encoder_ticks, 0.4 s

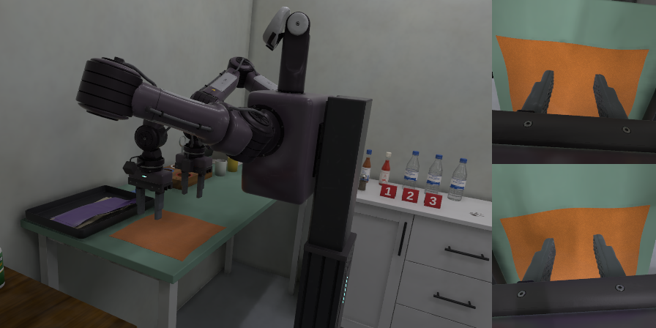R joints 117 11 -109 118 -66 17 106, 344 8 97, 0 0 -100, -100 0 0, 45. L joints 124 58 -120 136 -77 11 75, 342 218 97, 0 0 -100, 100 1 0, 47. Torso joints 711. Base. Camera -256 950 489, 39 -88 -25, -90 -43 8
3380,2179,813,3393,1296,2241,3252,45,3453,2710,683,3597,1167,2172,2903,47,711,0,0,2048

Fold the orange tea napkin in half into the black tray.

3364,2174,801,3390,1303,2221,3251,45,3431,2707,673,3591,1180,2146,2899,47,711,0,0,2048
